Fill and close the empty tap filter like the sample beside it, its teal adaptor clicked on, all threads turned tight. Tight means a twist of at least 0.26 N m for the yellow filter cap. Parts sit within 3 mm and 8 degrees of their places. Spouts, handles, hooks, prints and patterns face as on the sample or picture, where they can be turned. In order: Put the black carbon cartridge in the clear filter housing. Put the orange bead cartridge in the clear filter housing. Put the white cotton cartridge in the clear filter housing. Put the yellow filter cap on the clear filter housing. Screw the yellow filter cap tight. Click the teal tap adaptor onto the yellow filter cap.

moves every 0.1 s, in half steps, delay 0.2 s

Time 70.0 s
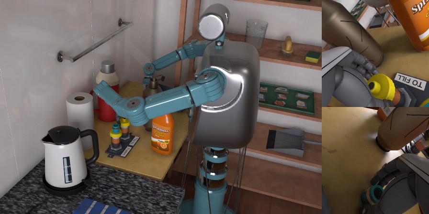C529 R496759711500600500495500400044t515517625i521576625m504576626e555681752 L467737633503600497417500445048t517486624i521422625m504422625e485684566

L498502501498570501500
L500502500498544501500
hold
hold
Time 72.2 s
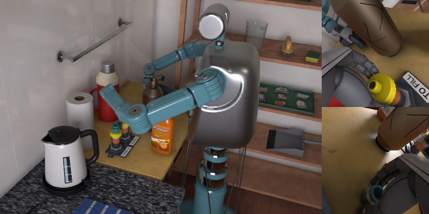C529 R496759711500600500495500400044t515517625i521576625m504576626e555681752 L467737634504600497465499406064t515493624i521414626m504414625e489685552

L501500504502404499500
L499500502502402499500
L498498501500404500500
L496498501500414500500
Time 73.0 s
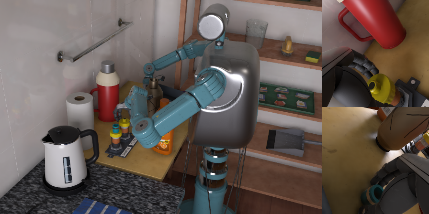C529 R496759711500600500495500400044t515517625i521576625m504576626e555681752 L467737634503600504582499443063t515492624i521414626m504414625e497696546

hold
hold
Lt500495500i500505500m500505500
hold
Lt500495500i500505500m500505500
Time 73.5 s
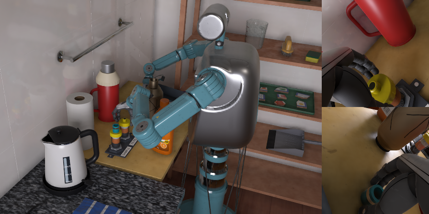C529 R496759711500600500495500400044t515517625i521576625m504576626e555681752 L467737634502600504586500449063t515492624i521414626m504414625e497697547

Lt500496500i500505500m500505500
Lt500496500i500505500m500505500
Lt499501500i500505500m500502500
Lt500497500i500502500
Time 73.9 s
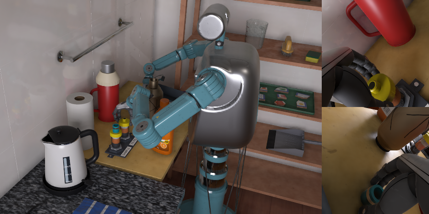C529 R496759711500600500495500400044t515517625i521576625m504576626e555681752 L467737634502600504586500449052t516488624i521421626m504420625e497697547

Lt500488499i499506499m500503499
Lt501479497i499510498m500506499
Lt501477496i499512497m500507498
L502500499500512500500t502477496i500514497m500509498
L502500499499536498500i500515498
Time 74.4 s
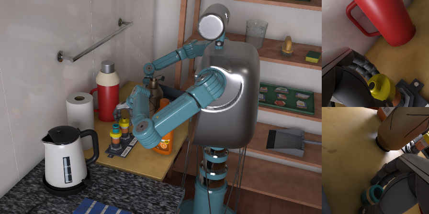C529 R496759711500600500495500400044t515517625i521576625m504576626e555681752 L467737634502600504586500449049t515486624i521423625m504421625e497697547

L502502499499562498500t501478496
L502502499500584500500
L501502498500594500500
L499502498500596500500
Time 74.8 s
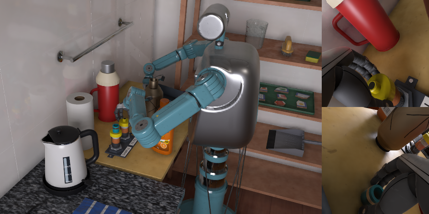C529 R496759711500600500495500400044t515517625i521576625m504576626e555681752 L467737634504600503571499430048t516486624i522423625m504422625e496694544

L499502498499594498500
L499502498499596498500
L501502498500600500500
L501504498500600500500
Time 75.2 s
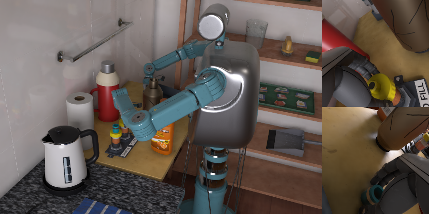C529 R496759711500600500495500400044t515517625i521576625m504576626e555681752 L467737634505600500503499400048t516486624i522423626m504422625e492686543

L499502498499600498500
L499502498498602499500
L500502500498602501500
L500502500498600501500
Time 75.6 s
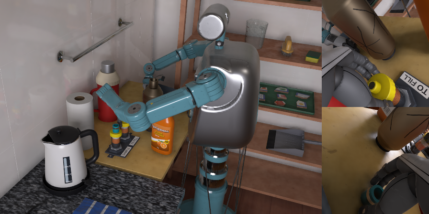C529 R496759711500600500495500400044t515517625i521576625m504576626e555681752 L467738633504600497436501423048t516486624i522423626m504422625e487685558

L499502498498594501500
L499502498498582501500
L499502498498562501500
L500502500499534502500
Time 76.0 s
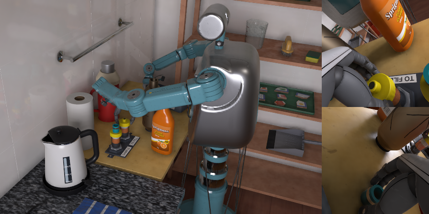C529 R496759711500600500495500400044t515517625i521576625m504576626e555681752 L467738633502600496402501481048t516486624i522423626m504422625e485681579

L500502500
hold
L500502500498500501500
hold
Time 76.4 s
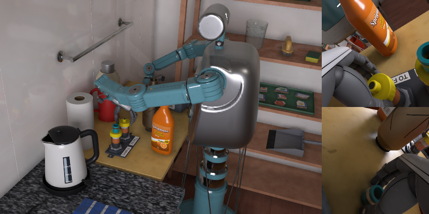C529 R496759711500600500495500400044t515517625i521576625m504576626e555681752 L467738633500600496400500502048t516486624i522423626m504422625e485679587

Lt500481497i499512498m501507499
Lt500492499i499505499m500503499
L500502500500498500500t500501500i500499500m500499500
Lt500501500
L498502501500496500500t500502500i500499500m500498500
Lt500502500i500498500m500498500
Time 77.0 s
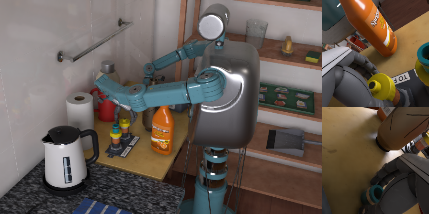C529 R496759711500600500495500400044t515517625i521576625m504576626e555681752 L467738633500600495400500502050t516487624i521422625m504421625e485679587

L500502500500496500500t500504500i500495500m500496500
L500500500500480500500t500505500i500492500m500494500
L500498500500458500500t499503500i499494500m500496500e494504456
L502500499500434500500i499498500
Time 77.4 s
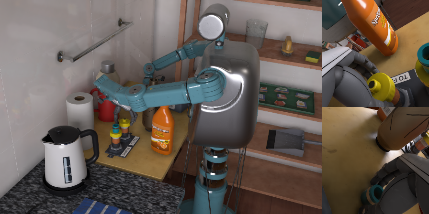C529 R496759711500600500495500400044t515517625i521576625m504576626e555681752 L467738633500600495400500499056t516489624i522419626m504418625e485679587

L502500499500414500500
L502498499500404500500
L500498500500400500500e513518394
L501500502500400500500
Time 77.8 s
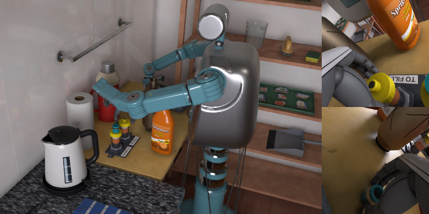C529 R496759711500600500495500400044t515517625i521576625m504576626e555681752 L467738633502600495410500456064t515492624i521414626m504414625e485682574

L501500502502402499500
L501498502502402501500
L500498500500402500500
L502500501502402499500
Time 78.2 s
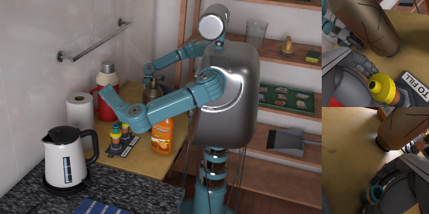C529 R496759711500600500495500400044t515517625i521576625m504576626e555681752 L467738634504600496453499412063t515493624i521414626m504414625e488686553

L503500503502404499500e529530469
L501500504502404499500
L497500503500402500500
L496500501500410500500
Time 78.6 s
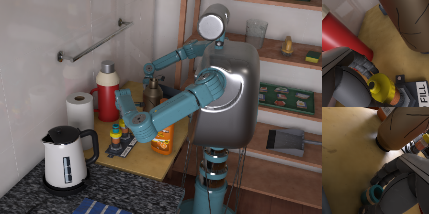C529 R496759711500600500495500400044t515517625i521576625m504576626e555681752 L468738634505600501530499405063t515493624i521414626m504414625e494688542

L496500501501424502500
L498500501501450502500
hold
hold
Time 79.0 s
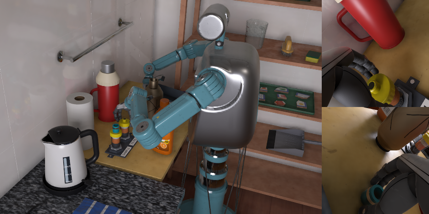C529 R496759711500600500495500400044t515517625i521576625m504576626e555681752 L468738634504600504577499437063t515493624i521414626m504414625e497697546

hold
hold
Lt500496500i500503500m500504500
Lt500494500i500504500m500505500
Li500504500m500505500
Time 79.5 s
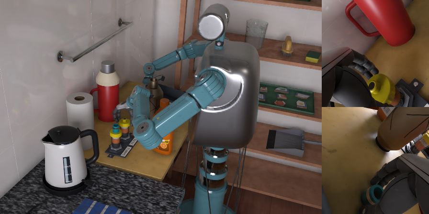C529 R496759711500600500495500400044t515517625i521576625m504576626e555681752 L467738634502600504586500449063t515492624i521414626m504414625e498698547

Lt500495500i500504500m500505500
Lt500496500i500505500m500505500
Lt500501500i500505500m500505500
Li500505500m500499500
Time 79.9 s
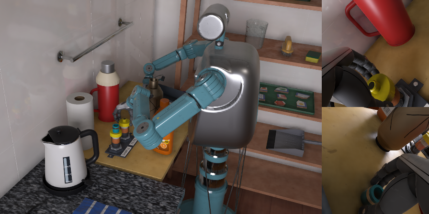C529 R496759711500600500495500400044t515517625i521576625m504576626e555681752 L467738634502600504586500449053t515487624i521419626m504420625e498698547

Lt500498500i500501500m500501500
Lt500488499i500504499m500503499
Lt501479497i500509498m500506498
L500500500500508500500t501477496i500513497m500507498
L500500500500536500500i500513498m500508499
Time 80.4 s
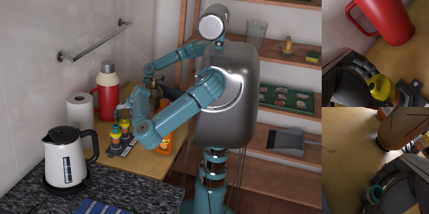C529 R496759711500600500495500400044t515517625i521576625m504576626e555681752 L467738634502600504586500449051t515487624i521422626m504421625e498698547

L500500500499566498500t501478496i500514498m501509499
L501502498499588498500
L501504498500600500500i499514498e470432482
L501504498502598499500e462426498
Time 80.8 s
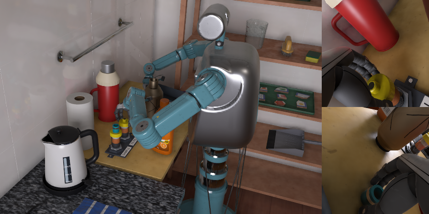C529 R496759711500600500495500400044t515517625i521576625m504576626e555681752 L468738634504600502565499424048t516485624i521423625m504422625e497695544

L499502496499592498500
L498502499499592498500
L499502498499598498500
L499502498500598500500
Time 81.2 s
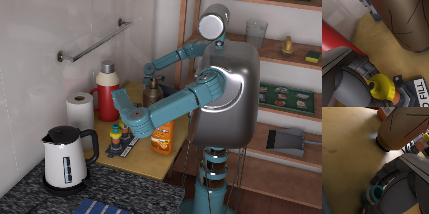C529 R496759711500600500495500400044t515517625i521576625m504576626e555681752 L468738634505600499501499400048t516486624i521423625m504422625e490683543

L499502498500592500500
L500502500499578498500
L502502499498558499500
L502502499498542501500
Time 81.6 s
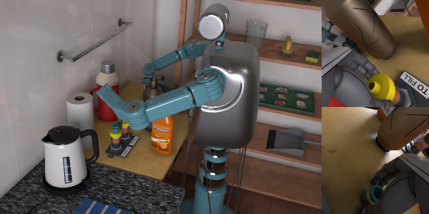C529 R496759711500600500495500400044t515517625i521576625m504576626e555681752 L467738633504600498439500421048t517486624i521423625m504422625e486683557

L499502498498532501500t497478496e493488535
L499502498500526500500
L499502498500518500500
L500502500498512501500
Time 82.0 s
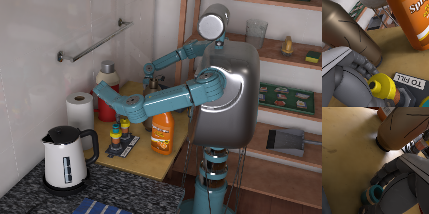C529 R496759711500600500495500400044t515517625i521576625m504576626e555681752 L467738633504600496419501442048t519485624i520423625m504423625e484681567

L500502500498510501500t495478496
L500502500500510500500
L500502500500512500500
L500502500500512500500t494478496
